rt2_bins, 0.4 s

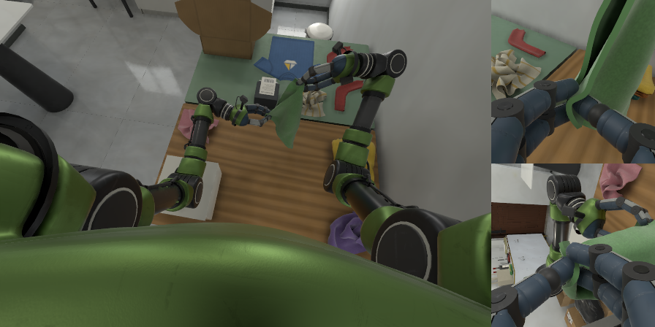R 550 -94 410, -14 87 -47, 29 -42 -86, 0, tips 0 -5 144, 12 3 146, -12 5 147. L 546 -8 228, 32 -91 -27, -93 -36 11, 0, tips 0 7 146, 12 -4 147, -12 -4 147. Base. Camera 90 8 871, 35 5 -93, 15 -99 0

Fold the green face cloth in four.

0 129 113 124 125 129 90 255 128 128 128 128 128 128 128 128 128 129 131 133 145 116 138 254 128 128 128 128 128 128 128 128 128 128 128 128
